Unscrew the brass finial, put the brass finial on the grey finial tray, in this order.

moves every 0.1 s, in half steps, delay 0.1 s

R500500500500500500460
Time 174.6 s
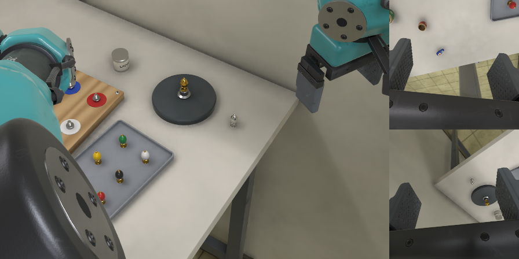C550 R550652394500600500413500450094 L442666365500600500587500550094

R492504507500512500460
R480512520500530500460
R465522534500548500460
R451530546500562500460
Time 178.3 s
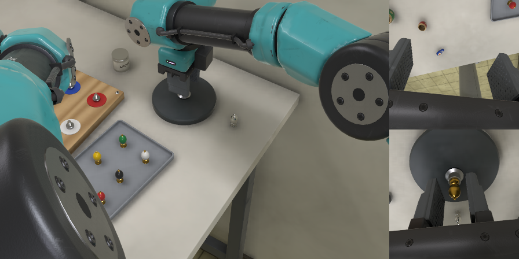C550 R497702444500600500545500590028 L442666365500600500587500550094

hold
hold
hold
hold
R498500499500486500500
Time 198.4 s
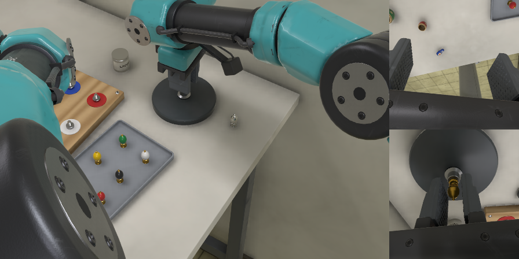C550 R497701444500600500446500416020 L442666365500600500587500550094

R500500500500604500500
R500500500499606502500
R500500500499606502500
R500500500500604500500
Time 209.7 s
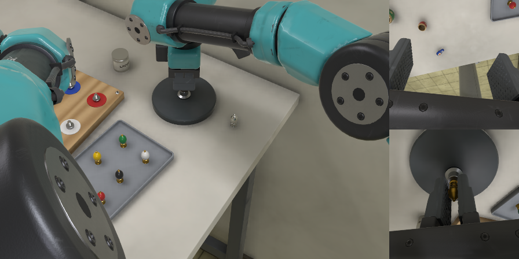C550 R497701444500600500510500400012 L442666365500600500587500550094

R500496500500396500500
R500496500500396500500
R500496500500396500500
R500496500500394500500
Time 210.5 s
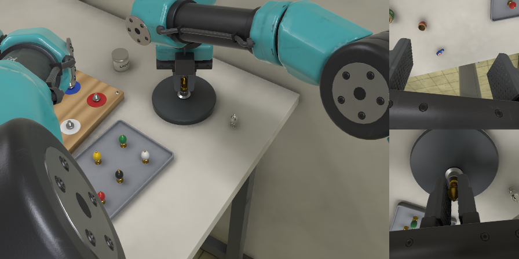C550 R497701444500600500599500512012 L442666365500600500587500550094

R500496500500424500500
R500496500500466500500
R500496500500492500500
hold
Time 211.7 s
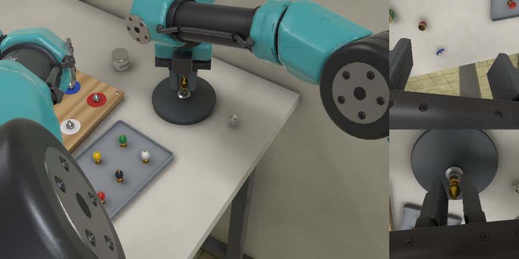C550 R497701444500600500599500483020 L442666365500600500587500550094

R500500500499606502500
R500500500499604502500
R500500500500604500500
R500502500498604499500
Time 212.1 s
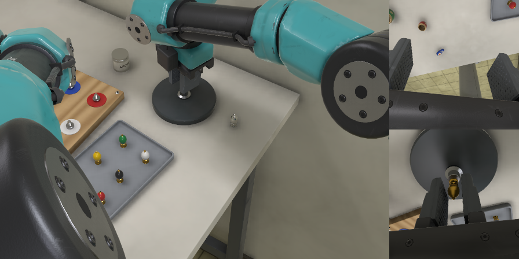C550 R497701444500600500556500417020 L442666365500600500587500550094

R500502500500604500500
R500502500500604500500
R500498500499606502500
R500500500499604502500
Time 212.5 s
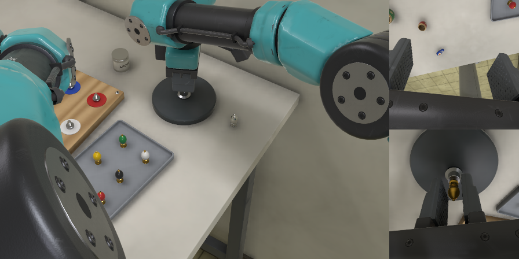C550 R497701444500600500481500402020 L442666365500600500587500550094

R500500500500604500500
R500500500500604500500
R500500500500606500500
R500500500499606502500
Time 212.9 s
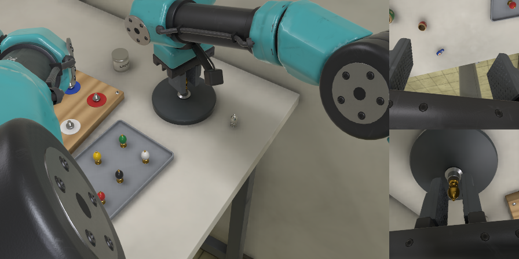C550 R497701444500600500417500444020 L442666365500600500587500550094

R500500500499604502500
R500500500500604500500
R500500500500604500500
R500500500500604500500
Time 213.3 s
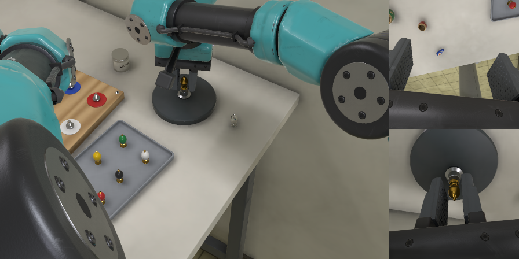C550 R497701444500600500402500521020 L442666365500600500587500550094

R500500500500604500500
R500502500499604502500
R500500500499604502500
R500500500500606500500
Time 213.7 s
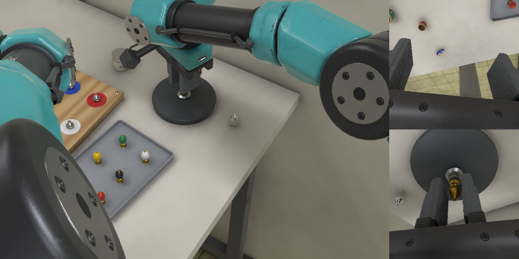C550 R497701444500600500446500584020 L442666365500600500587500550094

R500500500500606500500
R500500500500606500500
R500500500500592500500
R498500499500552500500
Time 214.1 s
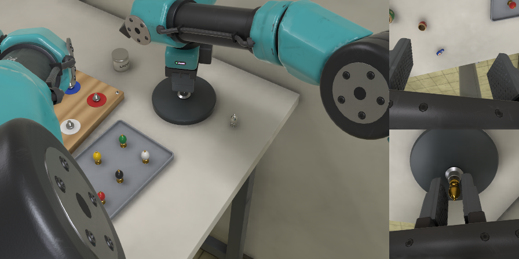C550 R497701444500600500523500597020 L442666365500600500587500550094

R500500500
hold
hold
R500500500500456500486
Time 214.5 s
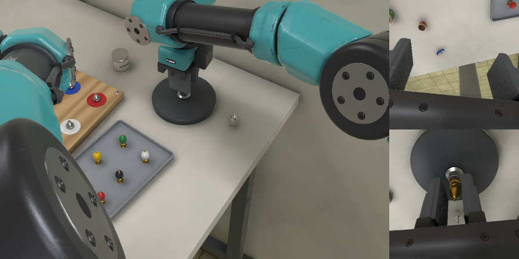C550 R497701444500600500545500590020 L442666365500600500587500550094

R500500500500412500500
R500500500500398500500
R500500500500396500500
R498498499500394500500
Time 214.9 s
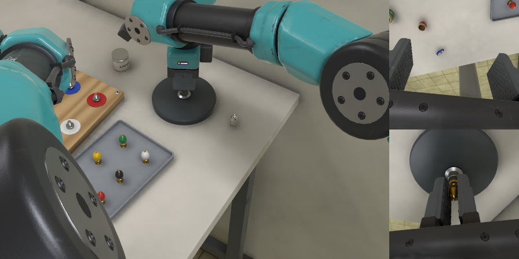C550 R497701444500600500494500600012 L442666365500600500587500550094

R498498499500394500500
R498498499500396500500
R500498500500396500500
R500498500500396500500
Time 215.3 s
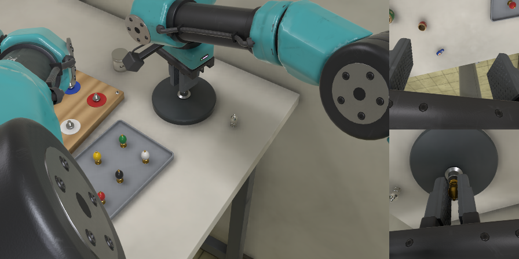C550 R497701444500600500424500565012 L442666365500600500587500550094

R498498499500396500500
R498498499501396498500
R498498499501394498500
R500498500500394500500
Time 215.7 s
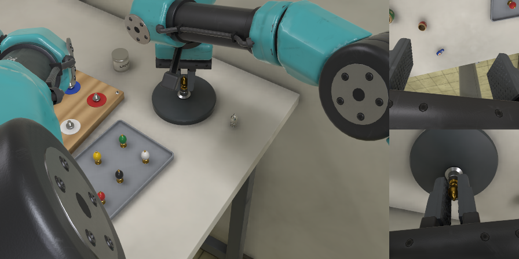C550 R497701444500600500400500493012 L442666365500600500587500550094

R500498500500394500500
R500498500500394500500
R500498500500396500500
R500498500500396500500
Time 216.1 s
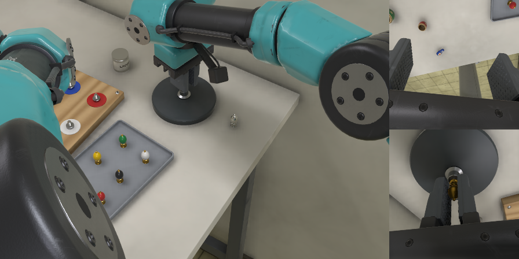C550 R497701444500600500436500423012 L442666365500600500587500550094

R500498500500394500500
R500498500500394500500
R500498500501394498500
R500496500503396500500
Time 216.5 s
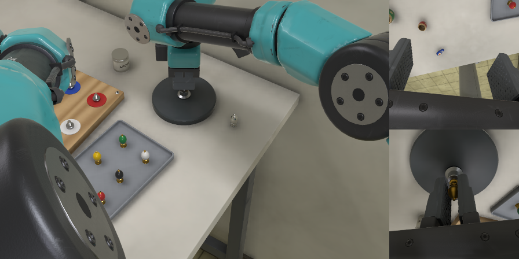C550 R497701444500600499510499401012 L442666365500600500587500550094

R500496500500396500500
R500496500500396500500
R500496500500396500500
R500496500500396500500
